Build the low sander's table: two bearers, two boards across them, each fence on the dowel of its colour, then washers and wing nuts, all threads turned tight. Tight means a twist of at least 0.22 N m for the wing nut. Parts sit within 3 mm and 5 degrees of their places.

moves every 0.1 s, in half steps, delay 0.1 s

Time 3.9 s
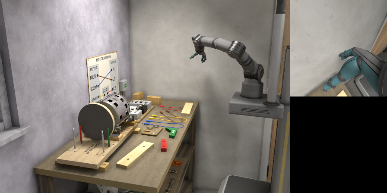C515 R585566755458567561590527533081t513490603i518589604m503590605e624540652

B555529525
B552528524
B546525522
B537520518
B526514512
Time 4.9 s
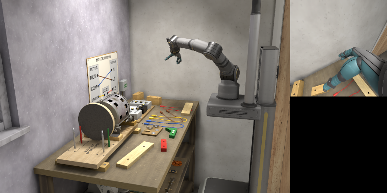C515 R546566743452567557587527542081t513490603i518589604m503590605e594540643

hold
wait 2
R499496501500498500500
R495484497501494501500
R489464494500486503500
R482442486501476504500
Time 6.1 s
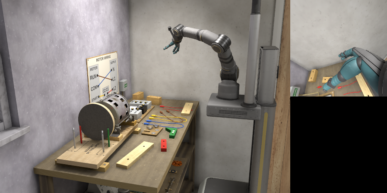C515 R541541738431561538565529570081t513490603i518589604m503590605e610528646

R512388535511442503500e591434574
R515414562513444499500e582440595
R511448587512444492500e567448614
R501492609512446484500e545462631
R485538624514448474500e519476641
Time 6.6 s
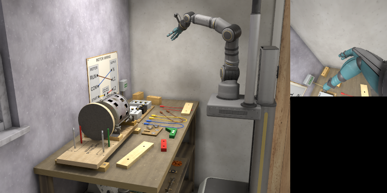C515 R543524750422562511530522593081t513490603i518589604m503590605e627515668

R466588627518448466500
R445632619521448454500
R432666604524446443500e435522625
R424690584531444435500e412536606
R419704559535440428500e391548579
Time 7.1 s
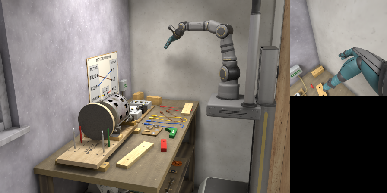C515 R534552774448585495495503600081t513490603i518589604m503590605e619517697

R422704535540436424500e384558556
R428694516542434424500e383564532
R438674502545434425500e388568509
R444650491546436429500e396566491
R450624486543440434500e409564479
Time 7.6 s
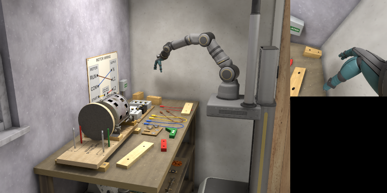C515 R520594779503599512445491583081t513490603i518589604m503590605e594531704

R456600483540444443500e422558473
R463578482537452451500e438552470
R470556484529460461500e452542470
R477538486523470472500
R485522492514482482500
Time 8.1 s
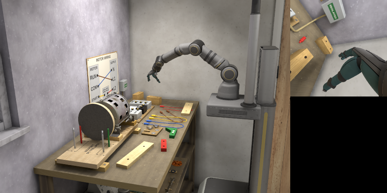C515 R513610777528586542418499557081t513490603i518589604m503590605e580541699

R493510495508490491500
hold
R500500500
hold
hold
B502497500
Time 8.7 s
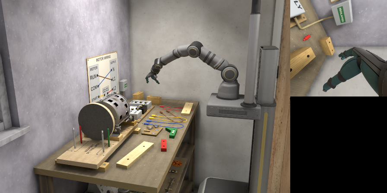C515 R512612776529584546416500554081t513490603i518589604m503590605e579543698

B508487501
B516474502
B523465503
B523464502
B518472502
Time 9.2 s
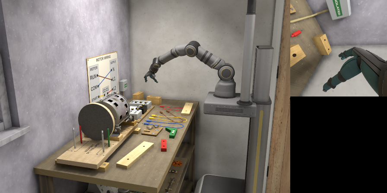C515 R508612789529584546415500553081t513490603i518589604m503590605e577543708

B510485501
hold
hold
hold
hold
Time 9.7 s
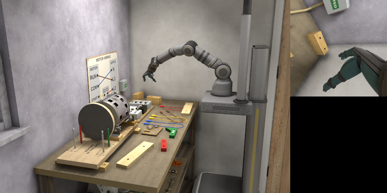C515 R506612794529584546415500553081t513490603i518589604m503590605e574543717

hold
hold
R484512506497498508500t500501501i500499501m500498500
R467526511495496515500t500507501i500493501m500493500
R443546520490492525500t500511501i500488501m500488500
R429558525487488533500t500507501i500491500m500489500
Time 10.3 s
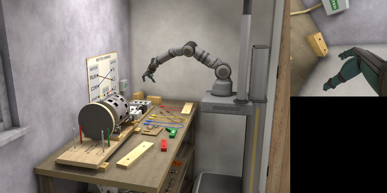C515 R504614795525585545415498552081t513492604i518585605m503587605e573544718

R419566529486486539500t500505500m500495500
R417566527485486540500t500504500m500497500
R429558525488488535500t500505500
R446544521490492528500t500513500i500494500m500495499
R469524514t500501500i500499500m500499500
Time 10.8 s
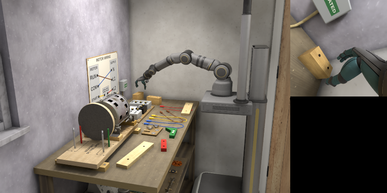C515 R485628801497593537413479545060t513503605i518576605m503576605e571564733

Rt500497500i500501500m500501500
hold
hold
hold
R500516500t500496500i500503500m500503500
R499532498t500497500
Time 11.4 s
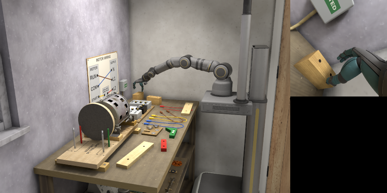C515 R482630802492593535414476545061t513503605i518576606m503576605e571567734

R497544500
R498544501
R501540502
R501534502
R500522500
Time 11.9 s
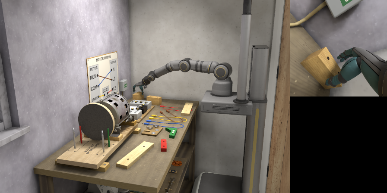C515 R482639802492593535414476545066t513500605i518579606m503579605e570574734

hold
R500502500500498503500
Rt500502500i500498500m500497500
Rt500507500i500493500m500491500
Rt500511500i500489500m500488500
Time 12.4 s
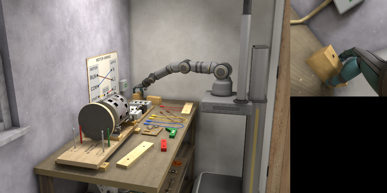C515 R482641802491593535414475544064t513501605i518577606m503577605e570575735

Rt500511500i500489500m500488500
Rt500510500i500491500m500495500
Rt500497500i500495500
Rt500504499m500498499
Rt501517497i500490498m500493498
